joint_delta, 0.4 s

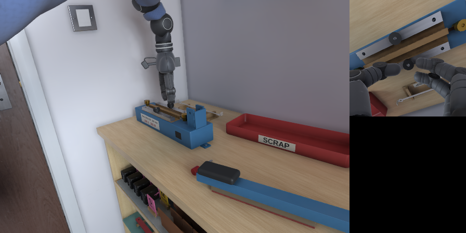R joints 122 8 -115 95 -68 30 117, 747 97 99, 0 0 -100, 52 85 0, 26, tips 0 -25 159, 15 24 160, -15 24 160. Torso joints 456. Camera 263 -570 339, 56 75 -35, 77 -62 -10

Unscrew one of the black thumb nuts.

R485501498505506483504498t500503500i500498500m500498500
